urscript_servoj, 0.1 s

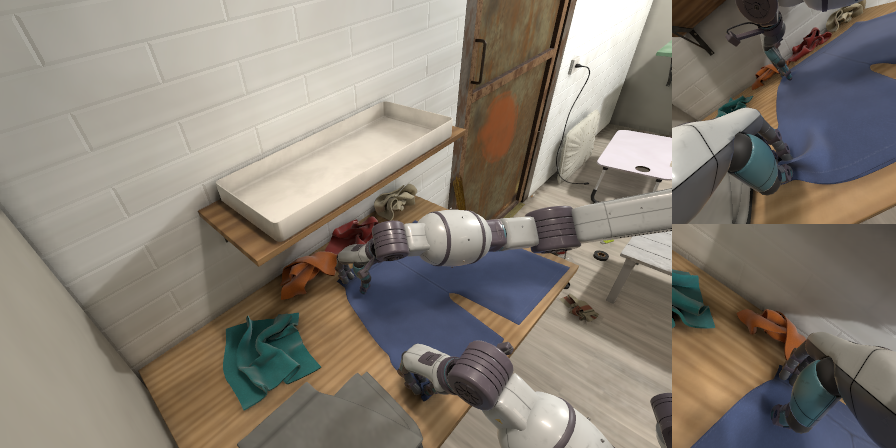R joints 90 15 -40 59 9 -82 58, 1015 -202 26, 3 -2 -100, 82 -57 4, 45, tips 21 26 153, 30 91 154, 6 91 154. L joints 66 18 -23 98 36 -84 -5, 807 88 21, 1 -1 -100, -82 57 -1, 0, tips 23 -50 151, 32 -70 154, 6 -68 153. Torso joints 373. Base. Camera 825 540 844, 23 -76 -61, -97 -20 -11
servoj([1.5674, 0.2552, -0.7033, 1.0359, 0.1493, -1.4365, 1.0169]) # right
rq_move(160) # right
set_thumb([0.021, 0.026, 0.153]) # right
set_index([0.030, 0.091, 0.154]) # right
set_middle([0.006, 0.091, 0.154]) # right
servoj([1.1544, 0.3161, -0.4047, 1.7091, 0.6334, -1.4678, -0.0872]) # left
rq_move(255) # left
set_thumb([0.023, -0.050, 0.151]) # left
set_index([0.032, -0.070, 0.154]) # left
set_middle([0.006, -0.068, 0.153]) # left
set_torso([0.373])
set_base([0.000, 0.000, 0.0000])

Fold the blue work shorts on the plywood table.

servoj([1.5663, 0.2519, -0.7039, 1.0267, 0.1480, -1.4311, 1.0171]) # right
rq_move(126) # right
set_thumb([0.021, 0.017, 0.153]) # right
set_index([0.030, 0.098, 0.154]) # right
set_middle([0.006, 0.098, 0.154]) # right
servoj([1.1524, 0.3154, -0.4084, 1.7030, 0.6314, -1.4658, -0.0901]) # left
set_thumb([0.026, -0.077, 0.139]) # left
set_index([0.029, -0.050, 0.145]) # left
set_middle([0.007, -0.061, 0.149]) # left
